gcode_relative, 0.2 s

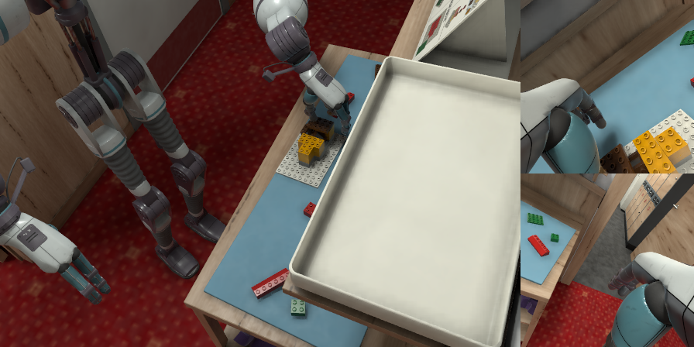R 424 -437 246, 0 1 -100, 100 1 0, 119, tips 21 -14 152, 30 130 154, 6 130 155. L 553 256 108, 3 0 -100, -99 -10 -3, 49, tips 18 -11 152, 21 -106 154, 8 -54 93. Base. Camera 1047 -470 1096, -44 40 -80, 78 62 -12

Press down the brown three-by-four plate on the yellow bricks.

T2 G91 G1 X0.0 Y0.4 Z9.9 A0.0 B0.0 C0.0 S49.7
T2 M100 (thumb) 1.2 0.5 0.0
